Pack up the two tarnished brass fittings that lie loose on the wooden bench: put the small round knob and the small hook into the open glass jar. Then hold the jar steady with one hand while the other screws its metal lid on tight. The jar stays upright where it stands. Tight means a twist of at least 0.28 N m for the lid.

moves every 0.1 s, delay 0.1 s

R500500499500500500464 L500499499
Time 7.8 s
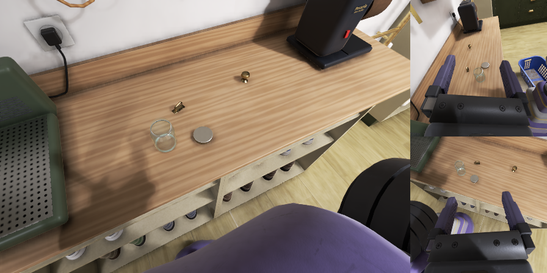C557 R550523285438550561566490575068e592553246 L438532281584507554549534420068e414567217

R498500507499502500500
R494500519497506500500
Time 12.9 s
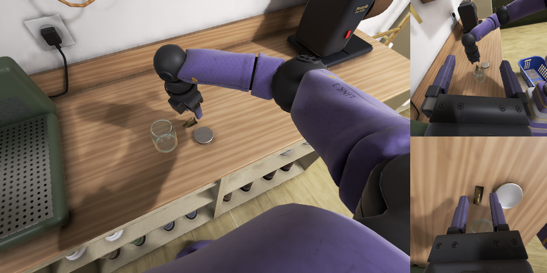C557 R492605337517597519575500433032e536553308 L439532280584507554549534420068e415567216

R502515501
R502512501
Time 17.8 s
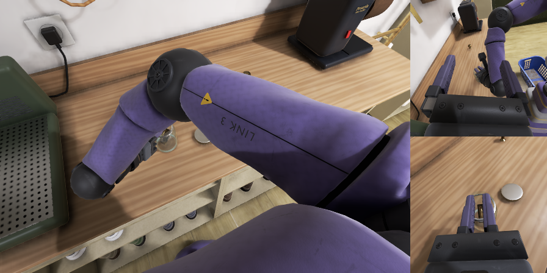C557 R474593320542531585590500456012e494541294 L439532280584507554549534420068e415567216

hold
hold
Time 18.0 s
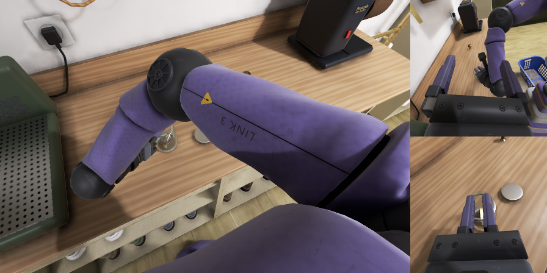C557 R474593320542531585590500456012e494541294 L439532280584507554549534420068e415567216

hold
hold
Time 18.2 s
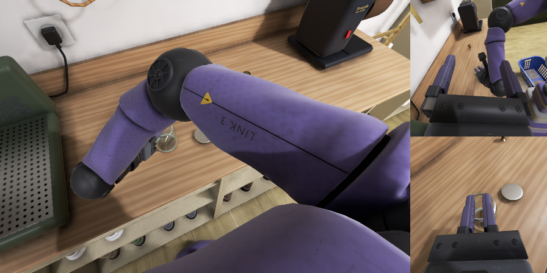C557 R474592320542531585590500456012e494541294 L439532280584507554549534420068e415567216

R507490505497498501540
R512482511494496502540
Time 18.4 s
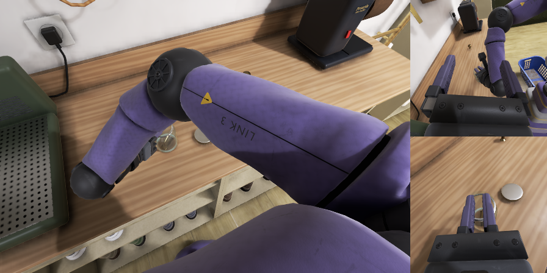C557 R474592320541531585590499457012e494541294 L439532280584507554549534420068e415567216

R521483520491494502538
R528487527490493502500
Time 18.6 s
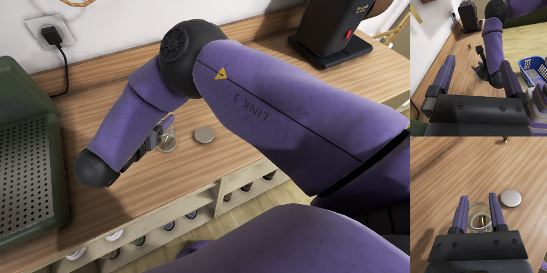C557 R477588324537537585592498460037e498536298 L439532280584507554549534420068e415567216

R533493532489492503500
R536499534489492503500
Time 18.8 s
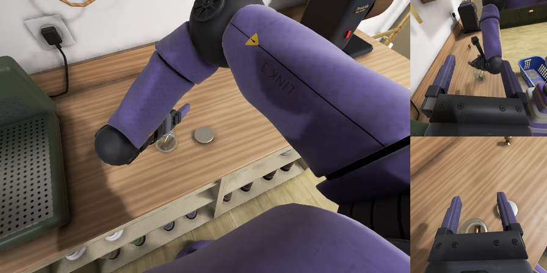C557 R484586331532545584594497466054e506529304 L439532280584507554549534420068e415567216

R538503535490493502500e558496517
R538506535491494502500e561509513
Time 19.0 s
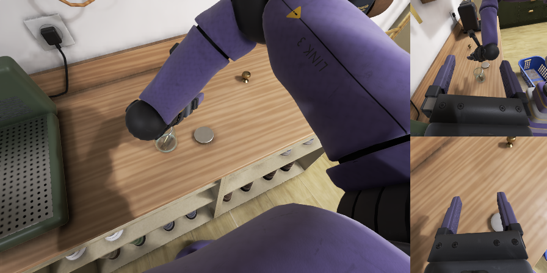C557 R494586341524554580596496473054e525525310 L439532280584507554549534420068e415567216

R538508536492495502500e557512505 Le500500503
R538508536493495502500e550513499
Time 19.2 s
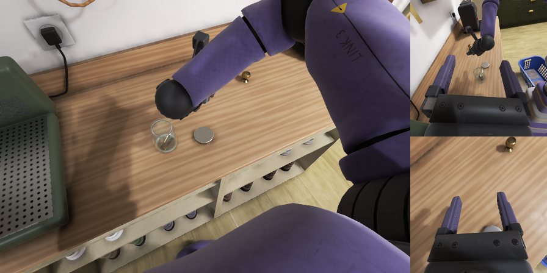C557 R501588349520560577597496478054e538527311 L439532280584507554549534420068e415567216

R538509535492494502500e543508495
R538510535491493502500e538508492
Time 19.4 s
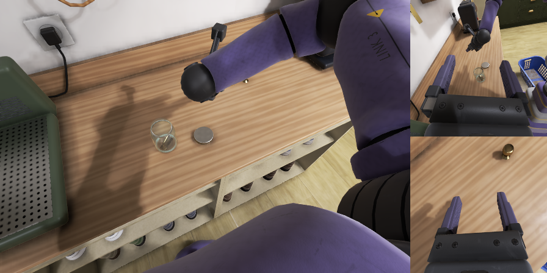C557 R507590355517564575598496481054e543528311 L439532280584507554549534420068e415567216

R538509535491493502500e530510492
R538510535490493502500e521511493
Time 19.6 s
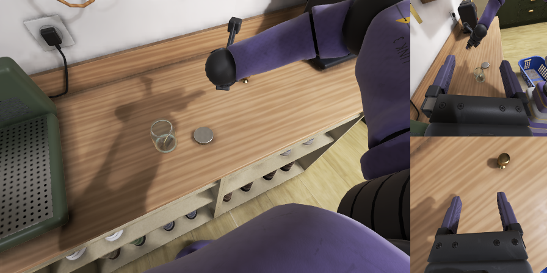C557 R515593363512569571599497487054e552530309 L439532280584507554549534420068e415567216

R537511535490493502500
R536512532491494502500
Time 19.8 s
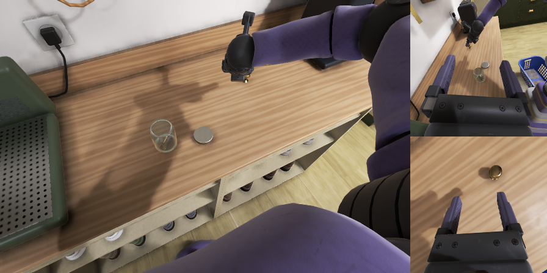C557 R523595371507575566600497493054e558532307 L439532280584507554549534420068e415567216

R527514523493494502500
R515514514494495502500
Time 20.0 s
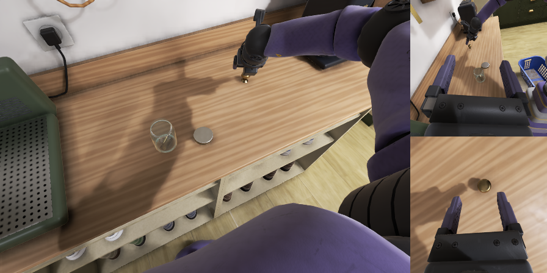C557 R532599379501580560600499499054e558535307 L439532280584507554549534420068e415567216

R506508506
R501502500
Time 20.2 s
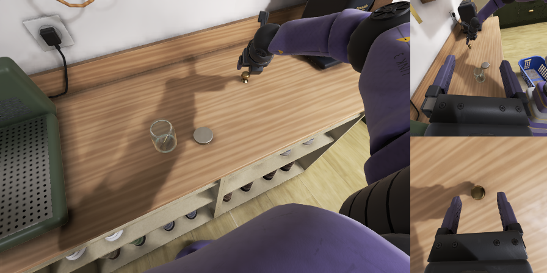C557 R533601380500582558600500501054e556536308 L439532280584507554549534420068e415567216

R500499498500500500500
hold
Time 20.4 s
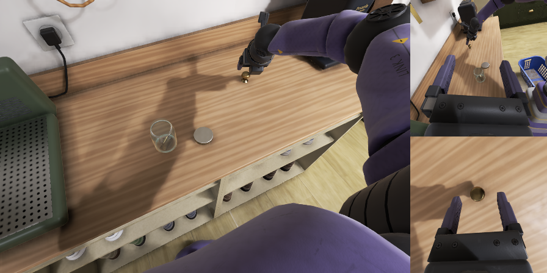C557 R533601381499582557600500501054e556537308 L439532280584507554549534420068e415567216

hold
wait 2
R499499497
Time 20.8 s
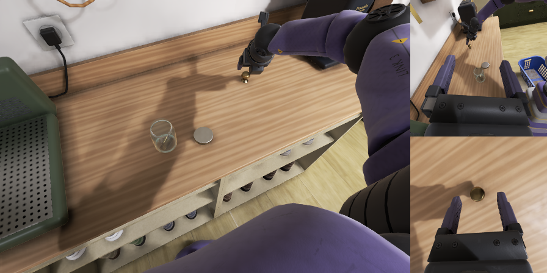C557 R533601381499582557600500501054e556537308 L439532280584507554549534420068e415567216

hold
hold
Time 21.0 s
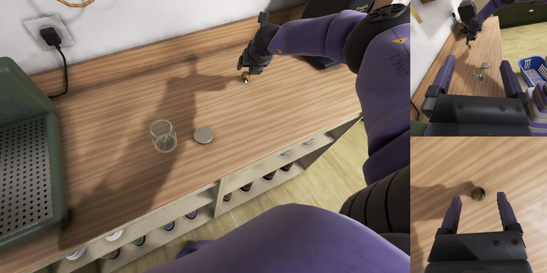C557 R533601381499582557600500501054e556537308 L439532280584507554549534420068e415567216

R500499497
hold
hold
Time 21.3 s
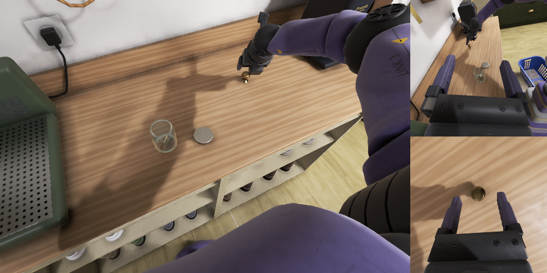C557 R533601380499582557600500501054e556537308 L439532280584507554549534420068e415567216

R499506499
R498513500
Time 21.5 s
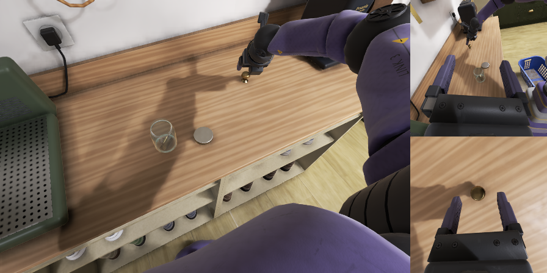C557 R533601380499582557600500501054e556537308 L439532280584507554549534420068e415567216

R497515500
R498514501
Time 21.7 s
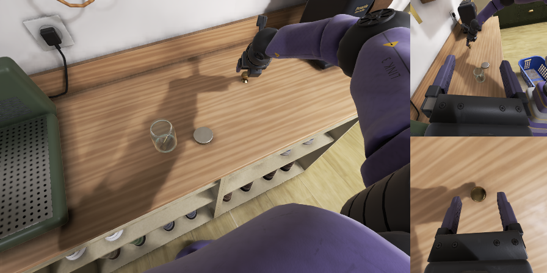C557 R533604381500582557600500501054e554539308 L439532280584507554549534420068e415567216

R500513501
R500511501
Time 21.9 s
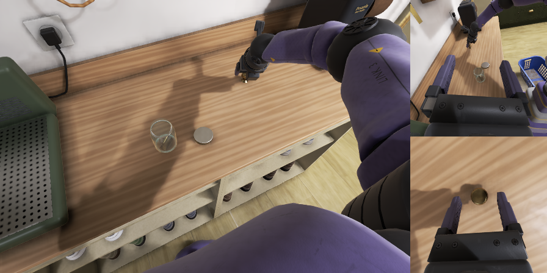C557 R532609382499582557600500501054e550543309 L439532280584507554549534420068e415567216

R500505499
R500500498
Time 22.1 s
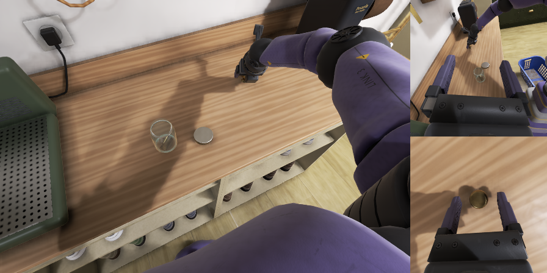C557 R532611382499582557600500501054e549544309 L439532280584507554549534420068e415567216

hold
R500499497500500500460
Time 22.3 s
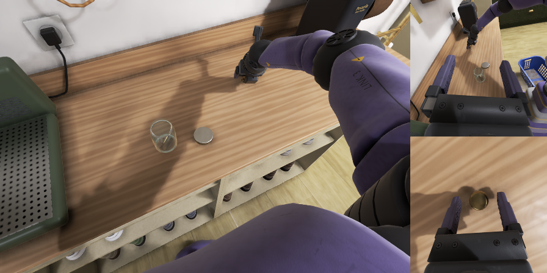C557 R532611383499582557600500501054e549544309 L439532280584507554549534420068e415567216

R500499497500500500460
R500498497500500500460
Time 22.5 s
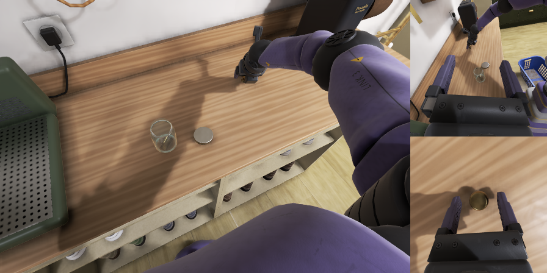C557 R532611383499582557600500501045e549544309 L439532280584507554549534420068e415567216

R500498497500500500462
hold
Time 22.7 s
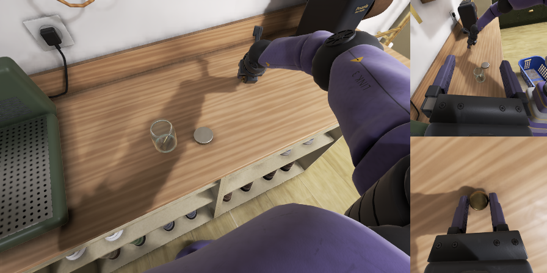C557 R532611383499582557600500501028e549544309 L439532280584507554549534420068e415567216

hold
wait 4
R500498496
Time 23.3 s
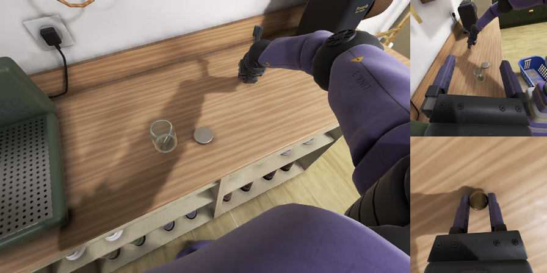C557 R532611383499582557600500501027e549544309 L439532280584507554549534420068e415567216

hold
hold
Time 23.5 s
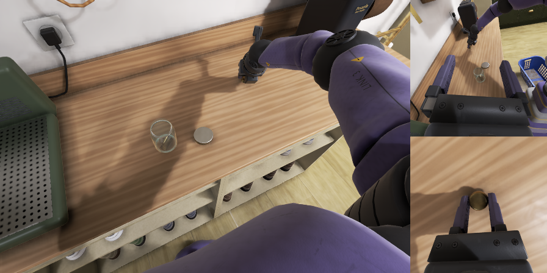C557 R532611382499582557600500501027e549544309 L439532280584507554549534420068e415567216

hold
R498488495499497499500
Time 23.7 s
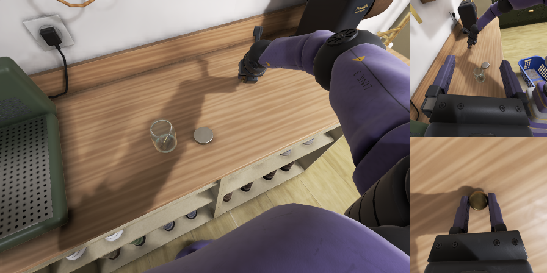C557 R532611382499582557600500501027e549544309 L439532280584507554549534420068e415567216

R494477490496494499500
R484473480494492498500
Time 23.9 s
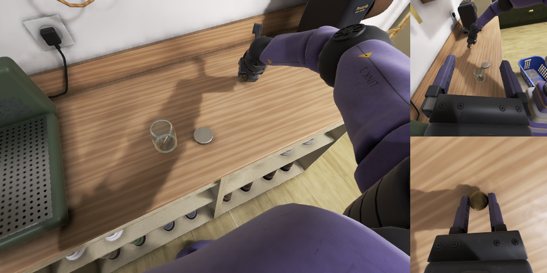C557 R531607381498584555600499506027e552540308 L439532280584507554549534420068e415567216

R474474471493491497500
R469476466493490497500e505478499
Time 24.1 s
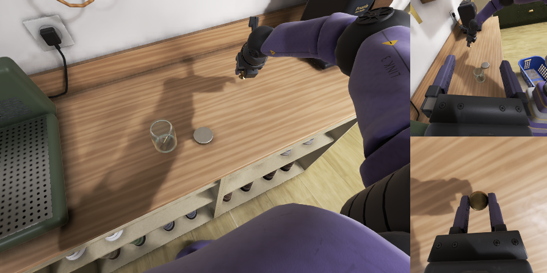C557 R527602377496586552599498511027e554538308 L439532280584507554549534420068e415567216

R467478464493490498500e501481500
R467479464492490498500e497484501
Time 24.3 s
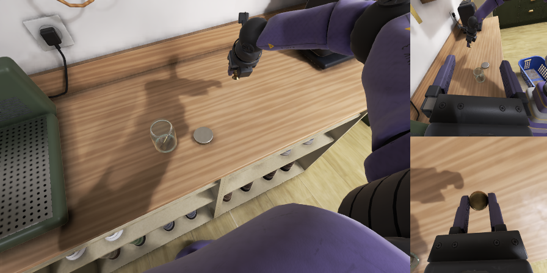C557 R518596368494589546598496520027e556530308 L439532280584507554549534420068e415567216

R467479464492490497500
R467478464493490497500
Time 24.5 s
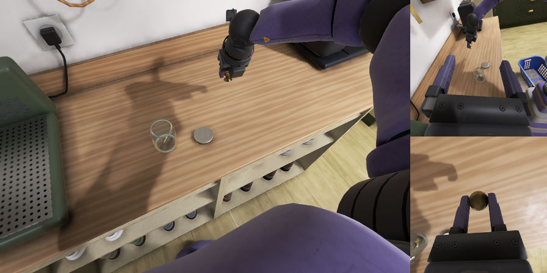C557 R513593362493591541596496526027e556529308 L439532280584507554549534420068e415567216

R467478464493490497500
R467480464493491498500
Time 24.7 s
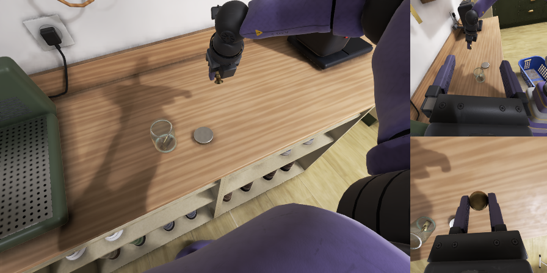C557 R504587353492593535593494535027e554524308 L439532280584507554549534420068e415567216

R466481464493491498500
R466483463493491498500
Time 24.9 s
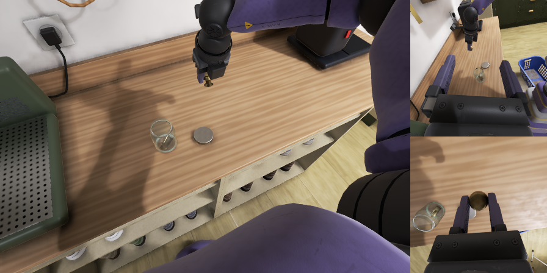C557 R499584347492595531592495540027e552523308 L439532280584507554549534420068e415567216

R466485462493491498500
R466491462492489497500e470492503
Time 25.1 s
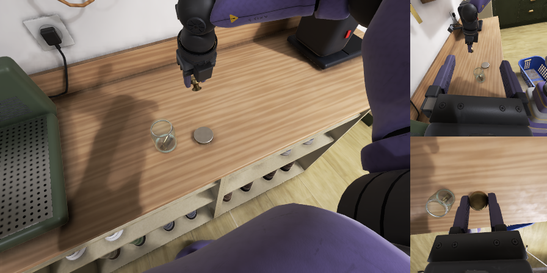C557 R491580339491596526589495546027e548521309 L439532280584507554549534420068e415567216

R467498463491487497500e468494502
R470507467492488498500
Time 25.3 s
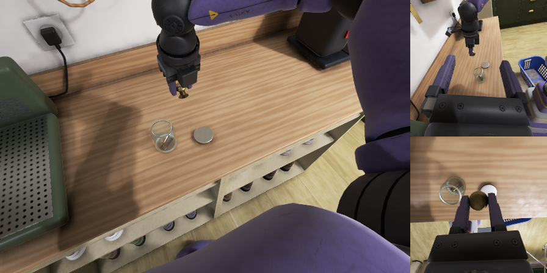C557 R484579331492598520584496554027e543519310 L439532280584507554549534420068e415567216

R475516471492490498500
R482518477493492498500
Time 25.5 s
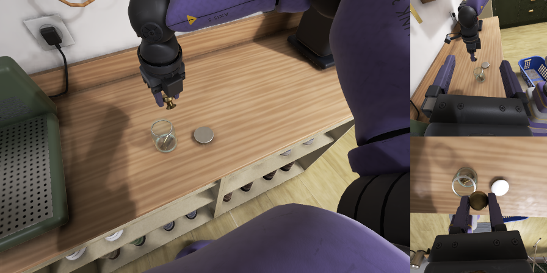C557 R478581324493599513579498561027e536518310 L439532280584507554549534420068e415567216

R488516484495493499500
R494509491
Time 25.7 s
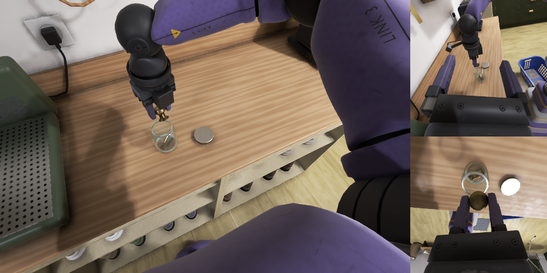C557 R474586320494600508575499566027e531521310 L439532280584507554549534420068e415567216

R499502497499499500500
hold
